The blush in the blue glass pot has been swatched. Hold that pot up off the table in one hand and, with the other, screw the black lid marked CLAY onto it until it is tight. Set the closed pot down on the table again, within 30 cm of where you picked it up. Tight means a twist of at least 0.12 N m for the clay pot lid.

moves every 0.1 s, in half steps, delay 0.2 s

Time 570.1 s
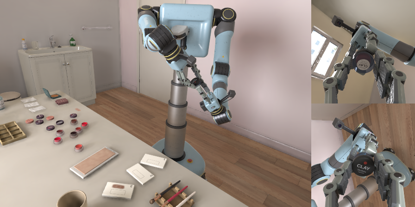C524 R540561447563574524438567458038e496529512 L544564447437426476495473596042e592573532

hold
hold
hold
hold
L502500501
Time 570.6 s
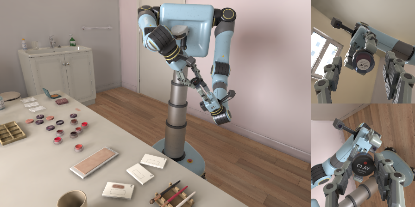C524 R540561447563573525438567459038e495528512 L544564447437426477494474597069e592572532

R493500497 L517514507
R480504492497500501500 L537526515
R462520487496502505500 L558528523
R450538484494502510500 L571516528
R438558484492502514500 L577496529
R430568487490500520500 L577480529
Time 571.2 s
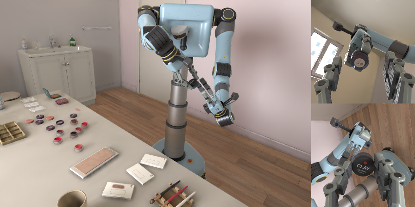C524 R536563445562575523437566458038e493527511 L551568449437426477494474597069e596574534

R425574494491500522500 L571470528
R425574498491502522500 L565466526
R425574504491502522500 L548472519
R425574511491500522500 L530480512
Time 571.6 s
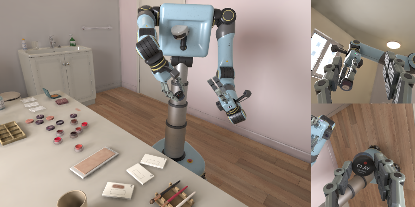C524 R522576443553583519430555455038e489530512 L566566455437426477494474596069e605582544

R423572514491500522500 L513490505
R423572519491500522500
R424570523493500523500
R423568525494498521500 L499500502
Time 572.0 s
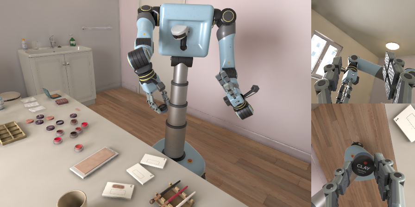C524 R506591444540591513422541453038e485543517 L573561457437426477494474597069e610584549

R422566527494498521500
R422564527493498523500
R422564527493498523500
R422564527493500523500
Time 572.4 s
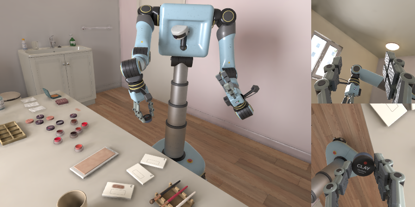C524 R492604448527596509418528451038e481555524 L573562457437426477494475597070e610584549

R423568525492500525500
R429570521490500524500
R442570516493500517500
R457564511496500511500
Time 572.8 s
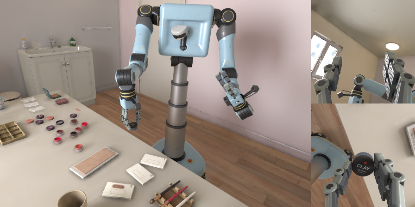C524 R474619454509600504414509449038e477565532 L573562457437426477495475597069e610584549

R474548505
R490532503
R498514499
hold
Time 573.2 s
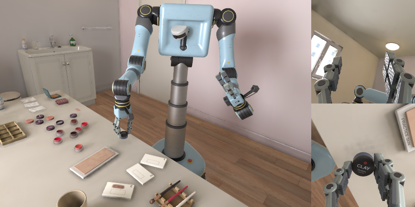C524 R465631457500600501414500449038e474568535 L573562457437426477494475597069e610584549

hold
hold
R501510503
R501520503
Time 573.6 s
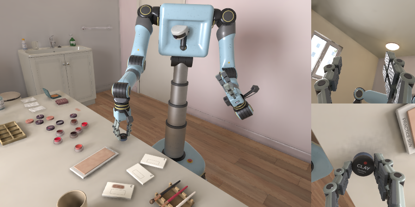C524 R464634456500600500414500449038e474568535 L573562457437426477494475597069e610584549

R502522501
R500514500
hold
hold
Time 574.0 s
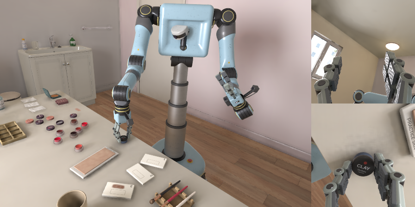C524 R464638457500600500414500449038e474567535 L573562457437426477494475597069e610584549

R500502500
hold
hold
R499502502500500500524
hold
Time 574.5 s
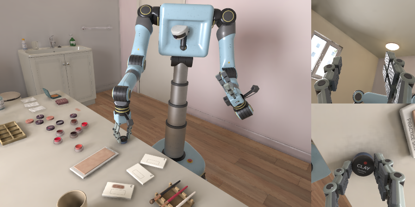C524 R464638456499600500414500449038e474567534 L573562458437426477494475597069e610584549

hold
hold
hold
hold
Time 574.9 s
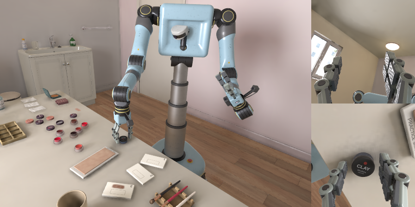C524 R464639457499600501414500449055e474567534 L573562457437426477494475597069e610584549

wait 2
R500496500
R502478501
R501458503496500500500
R501434509487500501500
R501420518475500503500
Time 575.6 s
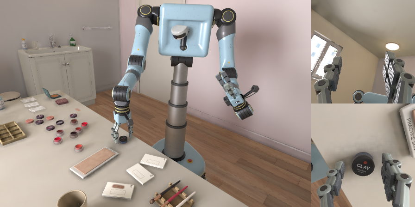C524 R464638457500600500414500449062e474567535 L573562457437426477494475597069e610584549

R503420529471500503500
R506436539471500503500
R506458535477500504500
R502476527484500502500
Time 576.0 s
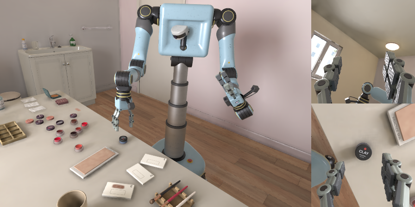C524 R465622460498599485414490450062e474577547 L573562457437426477495475597069e610584549

R501490513
hold
R502500501500500500500
hold
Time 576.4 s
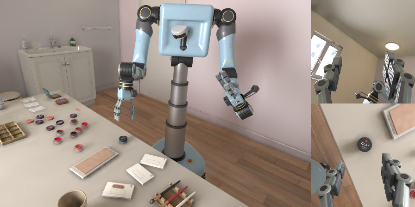C524 R466616465496596473414482451062e475583557 L573562457437426477495475597069e610584549

hold
hold
hold
hold
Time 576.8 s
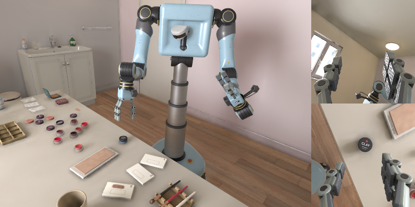C524 R466616465496596473414482451062e475583557 L573562457437426477495475597069e610584549

hold
hold
hold
hold
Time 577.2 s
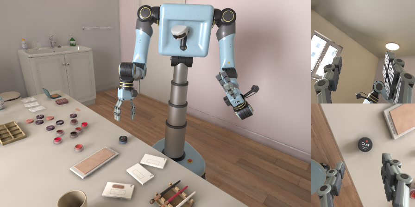C524 R466616465496596473414482451062e475583557 L573562457437426477494475597069e610584549

hold
hold
hold
hold
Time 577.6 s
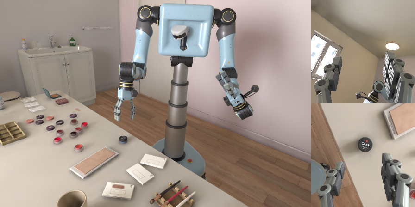C524 R466616465496596473414482451062e475583557 L573562457437426477494475597069e610584549

done
